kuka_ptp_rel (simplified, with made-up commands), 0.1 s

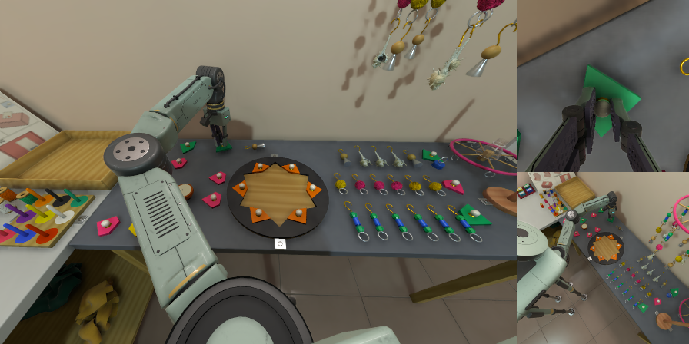R joints -31 103 87 62 -100 -98 7, 864 -10 40, 0 0 -100, -64 -77 0, 16. Torso joints 609. Base. Head -13 45. Camera 236 -19 462, 69 -16 -70, -23 -97 0

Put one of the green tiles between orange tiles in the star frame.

PTP_REL {A1 -0.42, A2 1.81, A3 0.19, A4 1.83, A5 -2.05, A6 -0.12, A7 -3.95}
GRIP(0.0)
